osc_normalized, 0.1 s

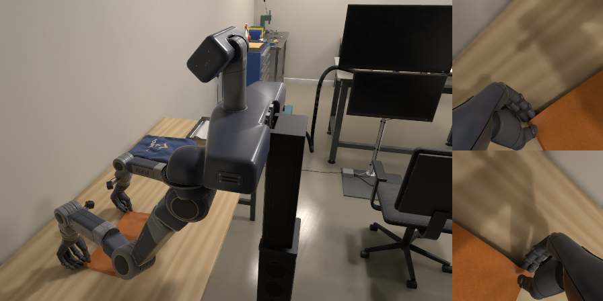R 562 -174 27, -42 0 -91, 91 -1 -42, 10, tips 15 34 124, 21 57 126, 4 60 125, -13 59 122, -29 61 110. L 563 118 27, -42 0 -91, -91 1 42, 11, tips 15 -33 124, 21 -59 126, 4 -60 125, -13 -59 122, -28 -63 110. Base. Camera -158 763 927, 24 -84 -48, -96 -27 -1

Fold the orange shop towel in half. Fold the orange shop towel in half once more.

[0.004, 0.001, 0.005, 0.000, 0.000, 0.000, 0.56, 0.004, 0.007, -0.001, -0.001, -0.012, -0.004, 0.000, 0.000, 0.000, 0.000, 0.000, 0.000, 0.000, 0.000, 0.000, 0.004, 0.001, 0.003, 0.006, -0.011, 0.000, 0.56, 0.000, 0.000, 0.000, 0.000, 0.008, 0.002, 0.000, 0.000, 0.000, 0.000, -0.017, 0.004, 0.001, -0.019, 0.000, 0.000, 0.000, 0.000]
